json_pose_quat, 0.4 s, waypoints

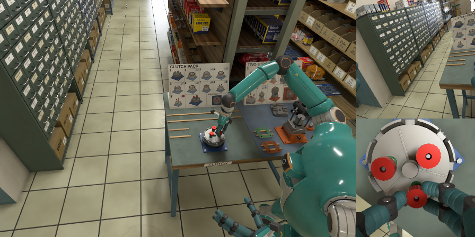R 487 -189 106, 1 -1 -100, -25 -97 0, 16, tips 0 -18 145, 12 15 146, -12 15 146. L 361 335 337, 81 -58 -7, -56 -75 -35, 126, tips 0 75 145, 12 -74 147, -12 -74 147. Base. Camera 445 679 1011, 23 -68 -70, -93 -36 4
{"right": {"position": [0.487, -0.189, 0.106], "rotation": [0.002, 0.992, -0.125, 0.007], "gripper": 0.016, "thumb": [0.000, -0.018, 0.145], "index": [0.012, 0.015, 0.146], "middle": [-0.012, 0.015, 0.146]}, "left": {"position": [0.361, 0.335, 0.337], "rotation": [0.086, 0.646, -0.345, 0.676], "gripper": 0.126, "thumb": [0.000, 0.075, 0.145], "index": [0.012, -0.074, 0.147], "middle": [-0.012, -0.074, 0.147]}, "base": [0.000, 0.000, 0.000]}

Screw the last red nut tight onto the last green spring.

{"right": {"position": [0.485, -0.189, 0.106], "rotation": [0.005, 0.999, 0.031, 0.007], "gripper": 0.023, "thumb": [0.000, -0.021, 0.145], "index": [0.012, 0.019, 0.146], "middle": [-0.012, 0.020, 0.146]}, "left": {"position": [0.360, 0.335, 0.337], "rotation": [0.082, 0.645, -0.345, 0.677]}, "base": [0.000, 0.000, 0.001]}
